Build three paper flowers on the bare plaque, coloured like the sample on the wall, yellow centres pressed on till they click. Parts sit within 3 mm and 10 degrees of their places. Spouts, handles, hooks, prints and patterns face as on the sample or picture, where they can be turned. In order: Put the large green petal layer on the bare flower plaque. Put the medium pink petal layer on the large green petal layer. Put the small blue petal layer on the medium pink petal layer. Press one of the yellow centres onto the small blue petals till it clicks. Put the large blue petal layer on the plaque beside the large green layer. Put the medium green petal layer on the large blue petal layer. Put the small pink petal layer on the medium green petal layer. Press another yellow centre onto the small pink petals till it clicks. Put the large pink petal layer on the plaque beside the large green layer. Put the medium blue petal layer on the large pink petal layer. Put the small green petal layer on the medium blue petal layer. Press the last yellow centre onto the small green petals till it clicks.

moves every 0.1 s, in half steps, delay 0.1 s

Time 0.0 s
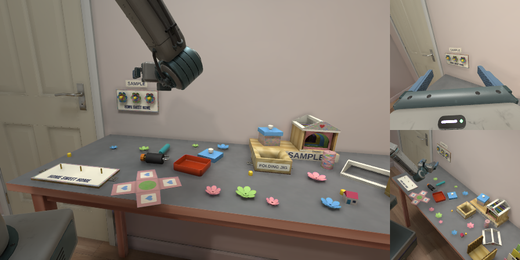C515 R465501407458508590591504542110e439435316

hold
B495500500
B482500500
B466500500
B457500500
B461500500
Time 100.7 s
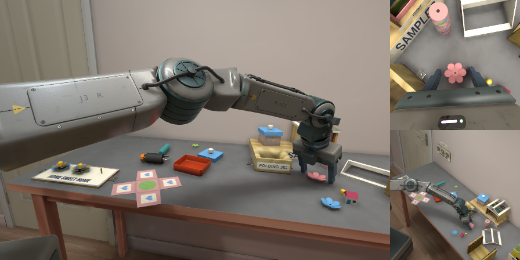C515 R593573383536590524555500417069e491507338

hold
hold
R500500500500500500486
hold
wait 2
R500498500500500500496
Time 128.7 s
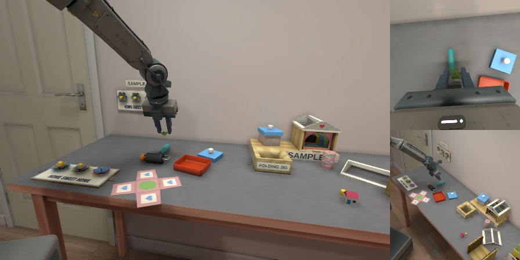C515 R466551419507591541598500482029e415446337

R422502429
R422502429498502501500
R423504426
R422508429
R425512430
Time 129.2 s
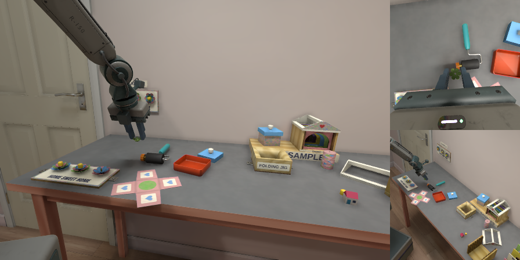C515 R446551400508591540598500480029e408437319

R429518434500498500500
R436526440
R450532454
R462534466498498501500
R478534479
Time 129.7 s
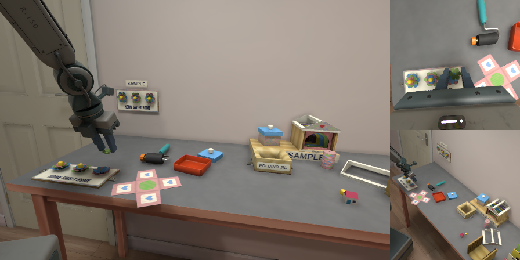C515 R430557385508591540598500481029e408434311

R489530489500498500500
R496524495
R499516498
R500510500
R499506503
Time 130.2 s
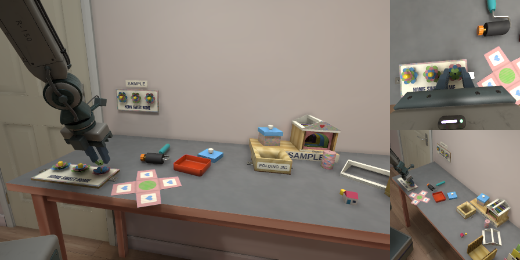C515 R428564383508591540598500482029e414435315

R500504500
hold
hold
hold
R499502503
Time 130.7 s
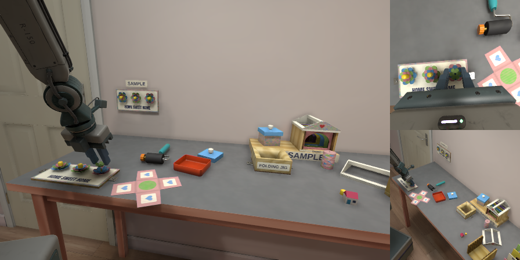C515 R428565383507591540598500482029e416435315

R499504503
R501508502
R500508500
R500510500
R500508500
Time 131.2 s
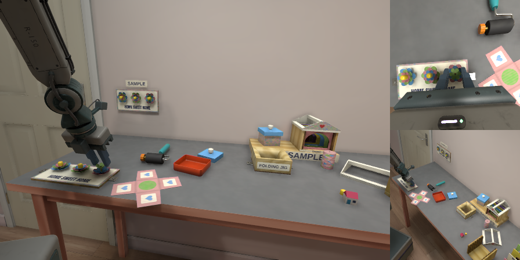C515 R428566383507591540598500482029e419435317

R500508500
R500508500
R500508500
hold
R500502500
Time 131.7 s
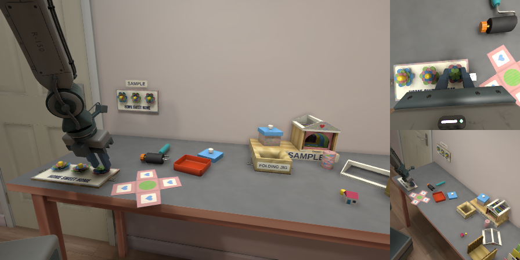C515 R428568383507591540598500482029e423436319

hold
hold
hold
R500500500500500500510
R500498500
hold
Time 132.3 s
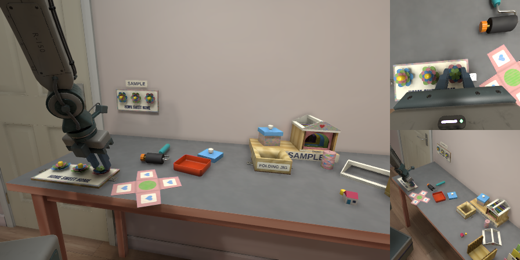C515 R428568383507591540598500482039e423436319

hold
hold
R500496500
R500494500
R500486500
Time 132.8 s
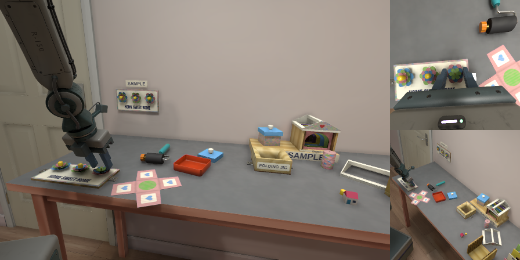C515 R428567383507591540598500482039e422436318

R500480500
R500474500
R502474499
R506472500
R514468498500504500500
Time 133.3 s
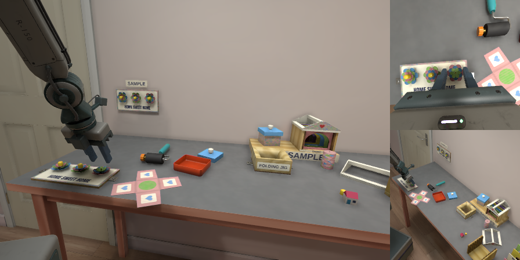C515 R428561383507591540598500482039e411434313

R539462494498508501500
R566458492498510501500
R595464488500514500500
R611474486500516500500
R617484485499516498500
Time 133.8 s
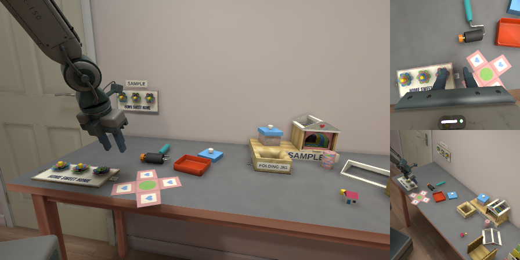C515 R446552381510591539596501473039e411432307

R618492487499516498500
R618498487500516500500
R618500487502514499491
R616500486502512499500
R616498486503510497500
